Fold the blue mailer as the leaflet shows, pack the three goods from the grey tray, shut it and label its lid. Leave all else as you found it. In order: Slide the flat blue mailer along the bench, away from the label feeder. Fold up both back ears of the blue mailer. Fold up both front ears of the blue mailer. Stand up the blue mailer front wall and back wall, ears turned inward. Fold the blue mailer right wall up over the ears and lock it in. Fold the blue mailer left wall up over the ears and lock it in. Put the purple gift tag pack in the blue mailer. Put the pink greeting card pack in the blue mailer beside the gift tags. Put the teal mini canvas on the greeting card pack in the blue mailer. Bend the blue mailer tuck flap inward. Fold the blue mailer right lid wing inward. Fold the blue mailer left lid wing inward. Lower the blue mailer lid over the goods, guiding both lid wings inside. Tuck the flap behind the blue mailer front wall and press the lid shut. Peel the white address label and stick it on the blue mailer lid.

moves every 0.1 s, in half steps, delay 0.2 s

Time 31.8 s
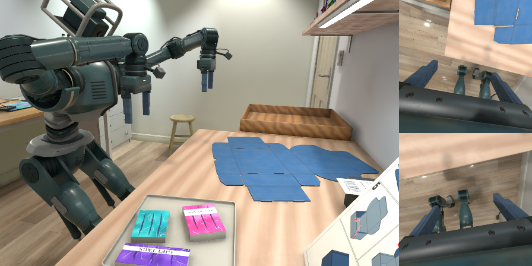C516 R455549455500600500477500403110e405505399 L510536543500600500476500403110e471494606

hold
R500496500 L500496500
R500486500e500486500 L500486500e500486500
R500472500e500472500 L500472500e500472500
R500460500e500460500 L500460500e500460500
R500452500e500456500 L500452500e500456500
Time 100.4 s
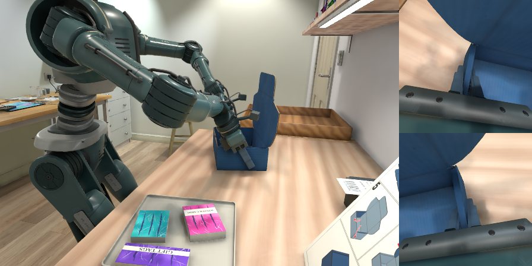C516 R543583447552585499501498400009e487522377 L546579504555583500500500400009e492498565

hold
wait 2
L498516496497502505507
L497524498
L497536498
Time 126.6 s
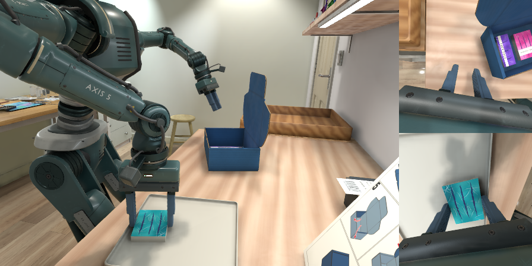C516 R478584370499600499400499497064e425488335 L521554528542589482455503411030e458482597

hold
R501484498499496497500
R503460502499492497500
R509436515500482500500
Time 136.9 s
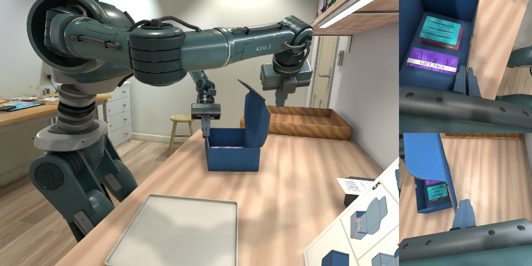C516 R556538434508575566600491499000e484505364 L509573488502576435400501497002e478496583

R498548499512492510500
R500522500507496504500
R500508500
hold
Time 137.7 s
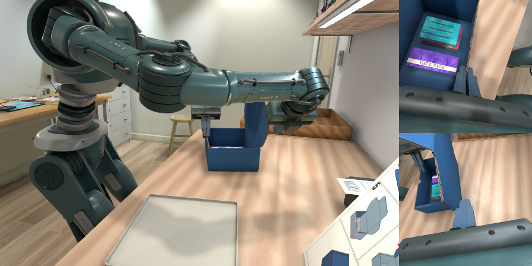C516 R555551434495565576600501506000e484513366 L509573488502576435400500497002e478496583

R430498532
R449500555
R465502566
R484500566
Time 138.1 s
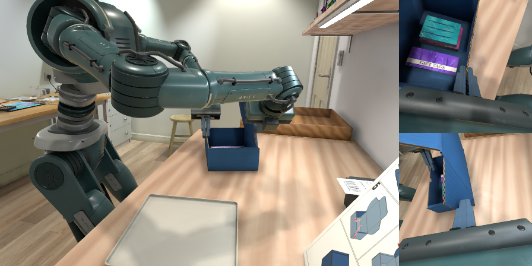C516 R540551437496566575600501504000e476513358 L508573488502576435400501497002e478496583

R498500548
R499498502
R490502456500500500526 L498504499502500501516
R458510450497500501500e457488459
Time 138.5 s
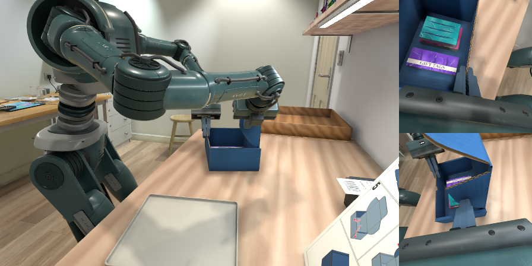C516 R536551448496566575600501505000e478514360 L509573488503576435400500496002e478496583

R429522474494500501500e450490456 L500500500500502500500
R419530515491500499500e464492470 L501480506498502499500
R422534548489498498500 L502462511496502500500
R424534563487498499500 L516442524494502501500e475480524
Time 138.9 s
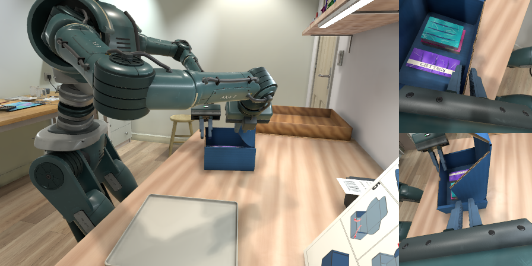C516 R527554440496568574600501504022e469512352 L509573488502576435400500497018e477496584

R430540562486500500500 L532434539492502502481
R451560552487500499500 L550446555491500499500
R472578541489500498474 L563468566490500501500
R488568526493500500500 L572478569490500501500
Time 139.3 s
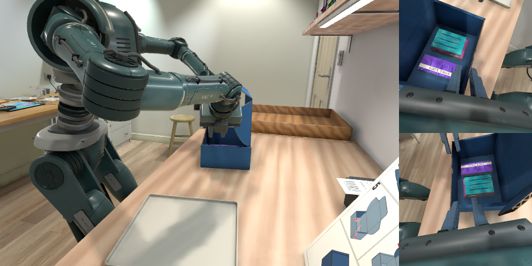C516 R511562452497574567600500505026e471514354 L513561494501573432400500498013e471494589

R496550510 L574480570492500502500
R502530501497500501500 L574480570492500502500
R502520497 L573480568492500502500e510504492
L579482562493500500500e526502481
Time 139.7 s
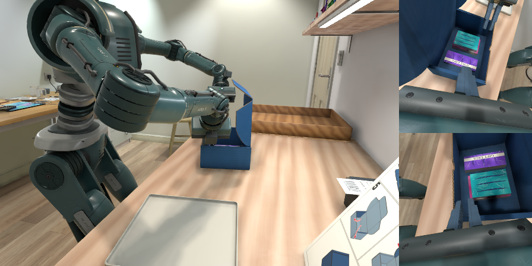C516 R509572458497577564600500505004e472518358 L527555509501568427400499498000e469497591

L584482551493500500500e538506470
L586486517e553508453
L582492486
L555496466
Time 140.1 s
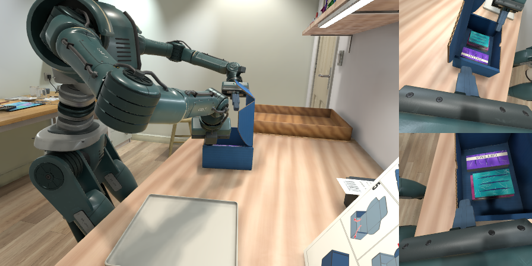C516 R509572458497577563600500505000e473519358 L544551521500564423400498498000e476498585

L518500464
L471500472
L437500479
L426500474e458484544
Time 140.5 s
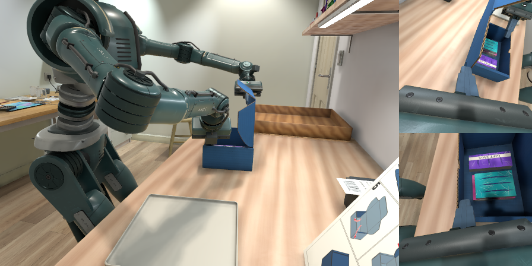C516 R509572458497577563600500505000e473519357 L552550516500564423400498498000e481498580

L433498460
L452498446
L470500439
L489500439
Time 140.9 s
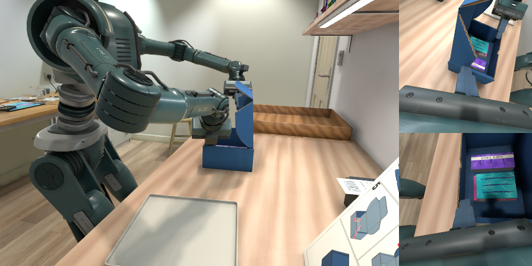C516 R509573458497577563600500505000e473519358 L538550509501564423400499498000e474496587

L499502452
L500502500
R499518497500498500518 L495500549e477496521
L498490574e467492529
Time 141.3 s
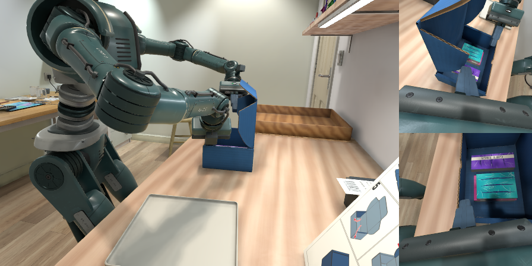C516 R509573458497577563600500504000e473519358 L535550498500564423400498498000e476496585

R497514498 L509480572500500500540e474492522
R495498492 L533476552500500500540e499494502
R500478486502500501500 L553478529500500500540e523496482
R512448470507500500500 L552482512500500500540e529498476
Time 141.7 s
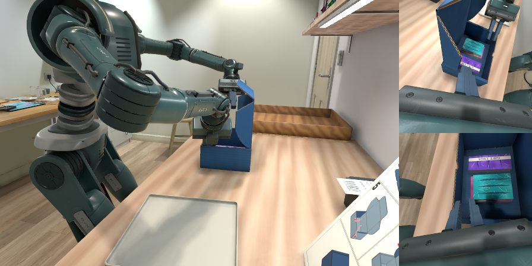C516 R509572457497577563600500505017e472518357 L536547512501564423400498498002e472495589

R523426453512500500540 L537488505500500500540e526496478
R535434434513500501540 L519496500500500500540
R549454422513500501540 L507498500500500500535
R556464415513500501540
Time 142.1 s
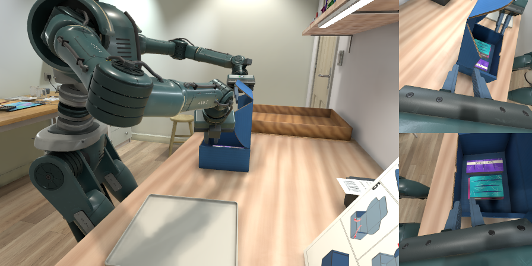C516 R512561450496574567600501505023e468513351 L545543515500564423400498498038e477494584

R558466420513500501532
R569464440511500502500
R584464465507500500500e540494523
R596464490503500499500 L500502500
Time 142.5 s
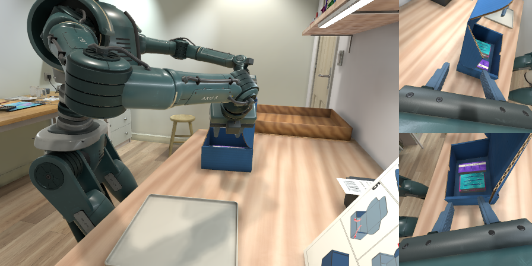C516 R524554433495567574600502505059e465511349 L546543515500564423400498498068e477494584

R597468504
R575474509
R548484507
R522492502
